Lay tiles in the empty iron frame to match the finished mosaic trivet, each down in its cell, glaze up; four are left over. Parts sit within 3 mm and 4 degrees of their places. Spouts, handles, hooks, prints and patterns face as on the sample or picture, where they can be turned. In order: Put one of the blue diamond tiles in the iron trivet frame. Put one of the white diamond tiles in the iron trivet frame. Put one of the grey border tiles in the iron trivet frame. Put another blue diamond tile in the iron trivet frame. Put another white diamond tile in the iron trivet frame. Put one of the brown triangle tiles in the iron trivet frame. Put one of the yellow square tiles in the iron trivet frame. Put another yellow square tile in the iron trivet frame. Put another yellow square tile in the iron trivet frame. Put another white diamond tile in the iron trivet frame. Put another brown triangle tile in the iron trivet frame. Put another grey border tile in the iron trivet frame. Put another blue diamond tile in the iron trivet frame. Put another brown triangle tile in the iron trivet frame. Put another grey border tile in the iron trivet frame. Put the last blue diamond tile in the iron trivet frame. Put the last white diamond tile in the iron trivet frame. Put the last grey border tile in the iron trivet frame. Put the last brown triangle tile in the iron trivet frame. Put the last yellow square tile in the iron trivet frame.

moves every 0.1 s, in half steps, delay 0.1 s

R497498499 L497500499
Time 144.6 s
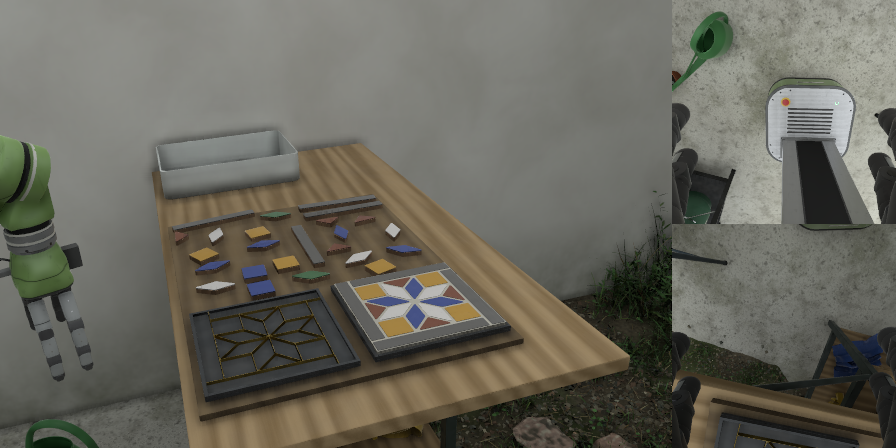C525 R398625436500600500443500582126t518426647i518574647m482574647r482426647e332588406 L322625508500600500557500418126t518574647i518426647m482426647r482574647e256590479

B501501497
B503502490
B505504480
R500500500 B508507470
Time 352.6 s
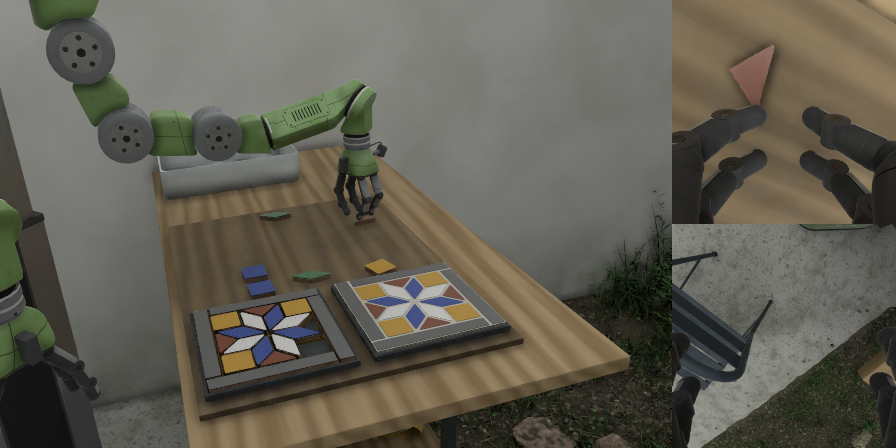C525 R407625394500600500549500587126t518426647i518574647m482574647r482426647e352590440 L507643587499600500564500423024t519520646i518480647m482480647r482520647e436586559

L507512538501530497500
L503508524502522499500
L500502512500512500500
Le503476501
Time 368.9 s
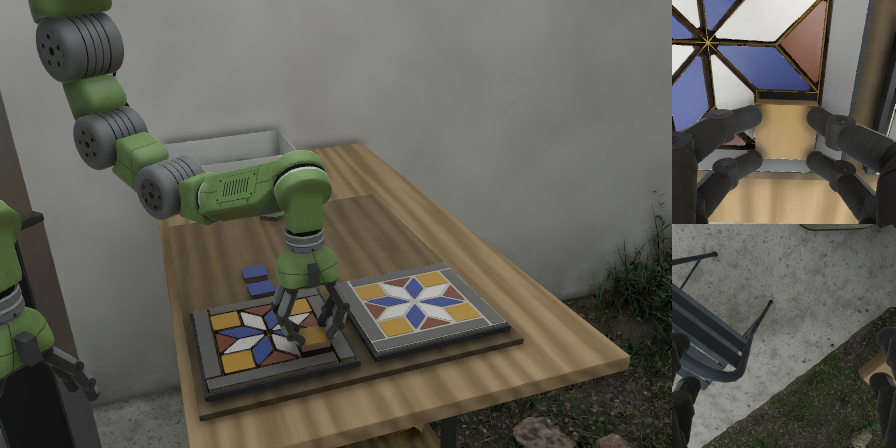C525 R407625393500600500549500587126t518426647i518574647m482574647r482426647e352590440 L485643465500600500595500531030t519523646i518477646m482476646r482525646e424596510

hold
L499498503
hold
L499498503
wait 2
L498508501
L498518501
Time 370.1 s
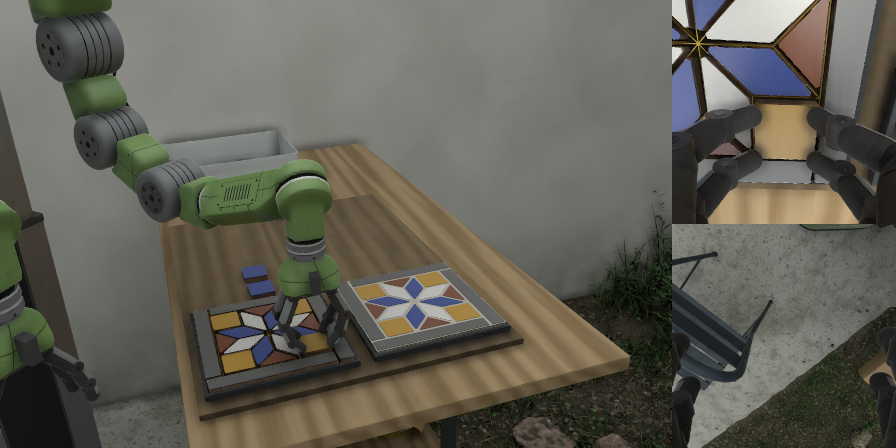C525 R407625393500600500549500587126t518426647i518574647m482574647r482426647e352590440 L485647465500600500595500531030t519523646i518477646m482476646r482525646e424598510

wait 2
Lt500482493i500528488m500528488r500469487
Lt500494497i500513495m500513495r500484494
Lt500507501i500495500m500495500r500503500
Lt500512501i500488500m500488500r500510500
Lt500514501i500485501m500486501r500512500
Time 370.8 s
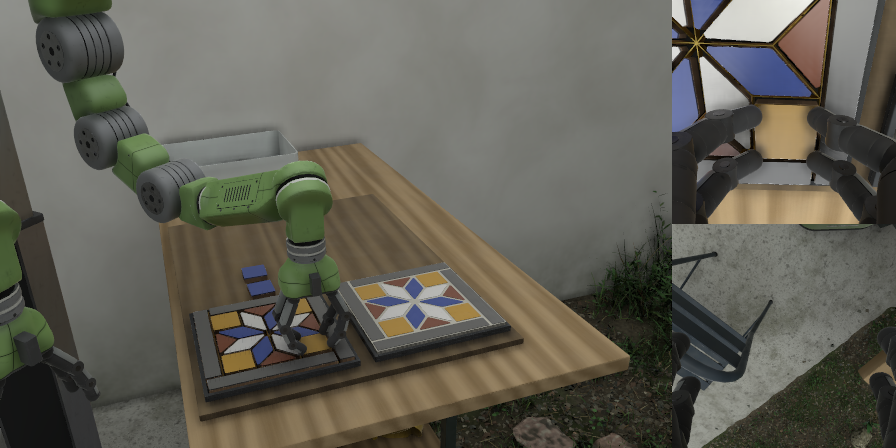C525 R407625393500600500549500587126t518426647i518574647m482574647r482426647e352590440 L485647465500600500595500531034t519526646i518476646m482475646r482526646e424598510

Lt500507501i500491501m500491501r500509501
Lt500502500m500497500r500503500
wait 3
L499496503
L498490501
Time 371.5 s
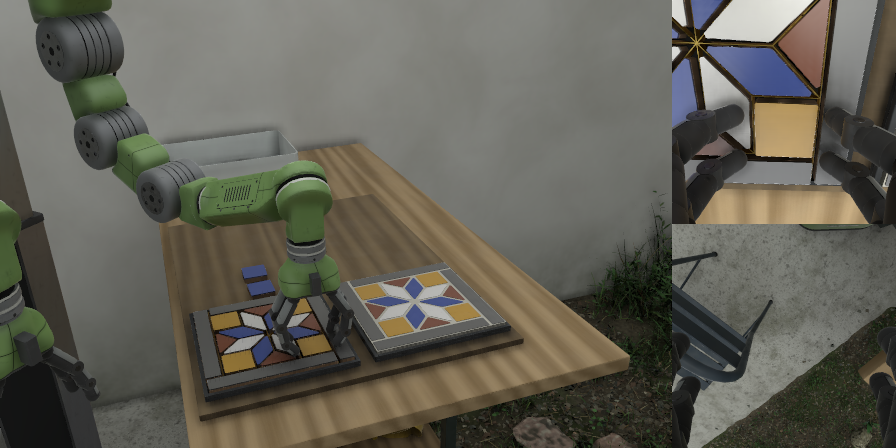C525 R407625393500600500549500587126t518426647i518574647m482574647r482426647e352590440 L485647465500600500595500531056t519536646i518464647m482464646r482536646e424598510

L491474508
L479452515
L461436529
L440432544
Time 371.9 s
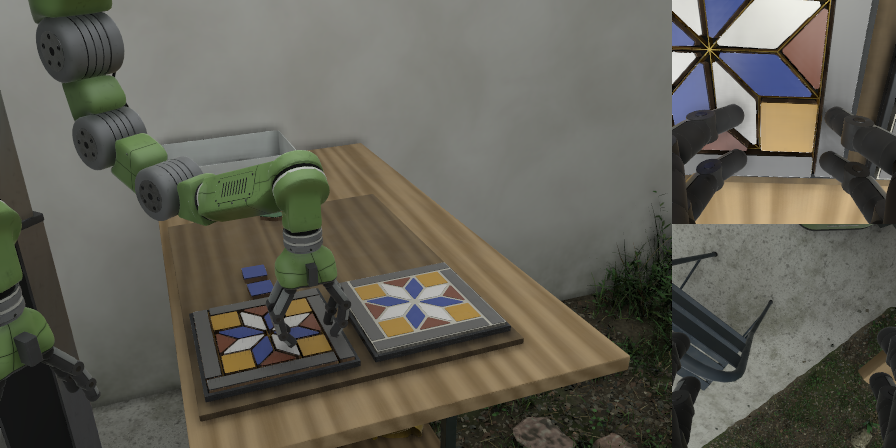C525 R407625393500600500549500587126t518426647i518574647m482574647r482426647e352590440 L483642466500600500595500531056t519536646i518464647m482464646r482536646e422597511

L429438553
L431452552
L444468542
L461484529
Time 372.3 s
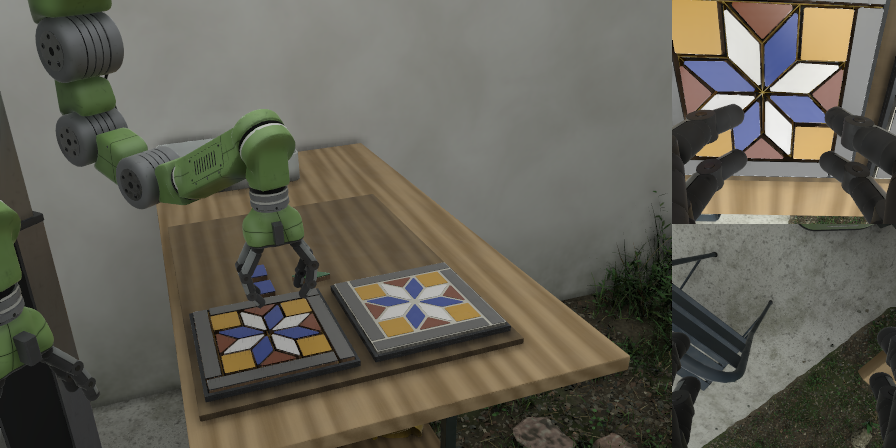C525 R407625393500600500549500587126t518426647i518574647m482574647r482426647e352590440 L470629476501600499595499532056t519536646i518464647m482464646r482536646e411594520

L479496515
L491500505
hold
hold
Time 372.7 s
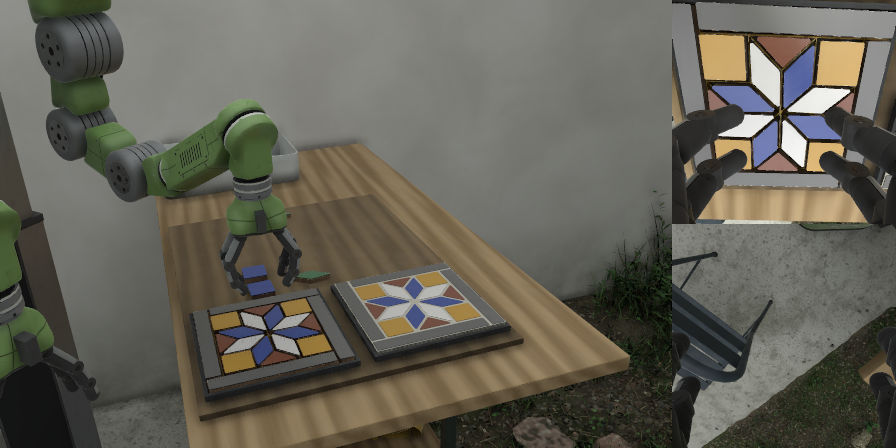C525 R407625393500600500549500587126t518426647i518574647m482574647r482426647e352590440 L465628480501600500595500531056t519536646i518464647m482464646r482536646e407593523

hold
hold
hold
L497500502
